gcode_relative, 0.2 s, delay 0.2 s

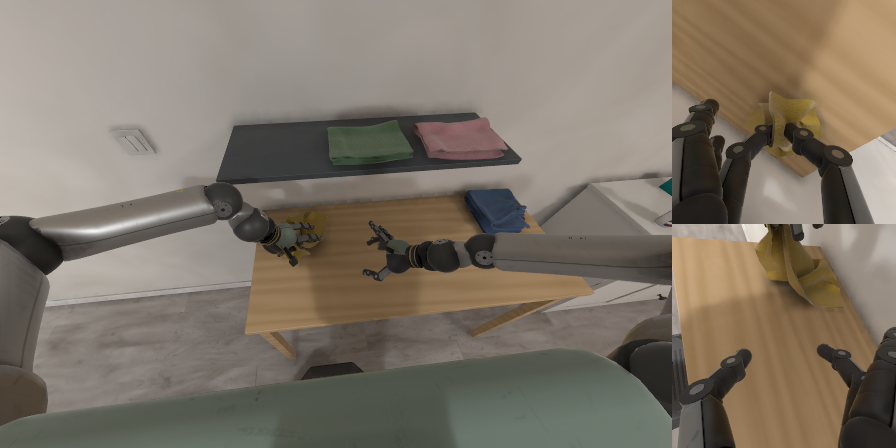R 462 -148 152, 43 60 -68, 90 -28 33, 74, tips 0 -47 145, 23 103 129, 0 45 147, -23 103 129. L 518 81 162, 30 -28 -91, -37 85 -38, 0, tips 0 8 145, 23 -78 145, 0 -7 149, -23 -78 145. Base. Head -6 52. Camera 129 -9 765, 61 -6 -79, -10 -99 0

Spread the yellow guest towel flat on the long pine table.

T1 G91 G1 X-3.6 Y1.1 Z-0.7 A4.1 B0.2 C-0.1 S74.9
T2 G91 G1 X-14.5 Y-1.2 Z23.7 A-4.5 B5.4 C2.5 S0.0
